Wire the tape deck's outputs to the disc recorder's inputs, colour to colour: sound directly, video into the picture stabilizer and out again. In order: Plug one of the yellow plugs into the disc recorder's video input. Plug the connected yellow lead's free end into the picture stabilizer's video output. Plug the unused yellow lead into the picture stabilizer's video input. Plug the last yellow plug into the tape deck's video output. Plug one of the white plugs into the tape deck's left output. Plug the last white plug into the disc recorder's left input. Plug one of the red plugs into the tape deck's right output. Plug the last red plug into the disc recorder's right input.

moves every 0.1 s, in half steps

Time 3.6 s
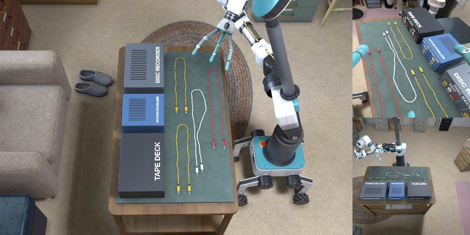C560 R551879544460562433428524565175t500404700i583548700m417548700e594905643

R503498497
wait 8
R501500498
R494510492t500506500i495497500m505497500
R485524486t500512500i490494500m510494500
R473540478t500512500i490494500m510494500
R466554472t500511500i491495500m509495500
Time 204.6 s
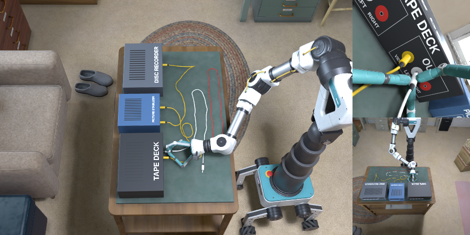C560 R495940452405532499483452586008t500493666i513508666m493504667e612898526

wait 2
R499502498
R497504497t500506496i490493495m510495494
R492504498t500508495i488492494m512494493
R486504498
R480504499
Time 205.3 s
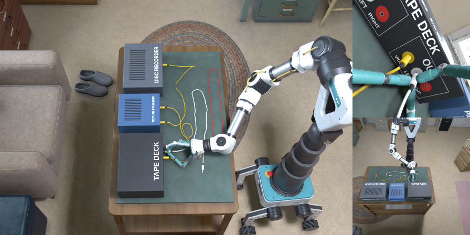C560 R495940452405532498482452586007t500493665i513508665m493503666e612898526

R473504499
R475504499
R477504500501500498500
R485502500
R494502498
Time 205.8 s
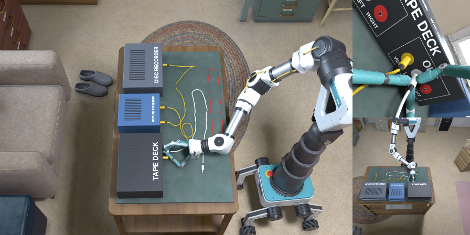C560 R493940452405532498482451585007t500493665i513509664m492503666e611898525

hold
hold
hold
hold
R501500498
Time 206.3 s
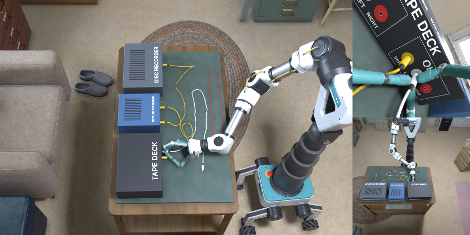C560 R492940452405532498482451585007t500493665i513509665m493503666e610898525

hold
R499500498
R497500497
R486500498
R475500499
R473500499
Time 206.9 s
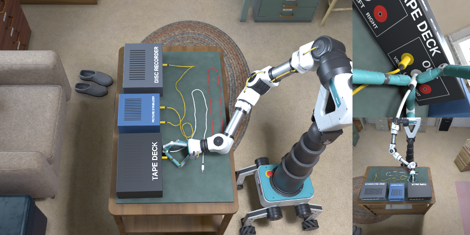C560 R492940452405532498481451585007t500493665i512508664m492503666e610898525

R477500500
R488500499
R499500498
hold
R501500498
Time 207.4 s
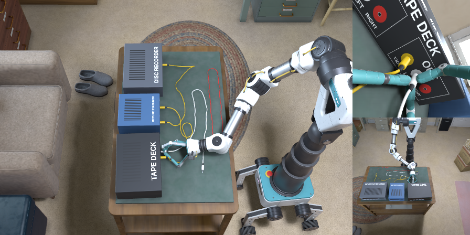C560 R490940452405532498482451585007t500493665i513509665m493503666e610898524

hold
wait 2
R498498499
R498498501
hold
hold
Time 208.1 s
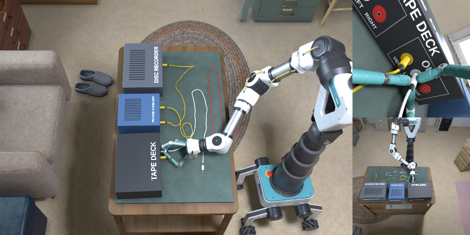C560 R490940452405532498482452585007t500493665i513508665m493503666e610898525

hold
R483500502
R473500501
R472500503
hold
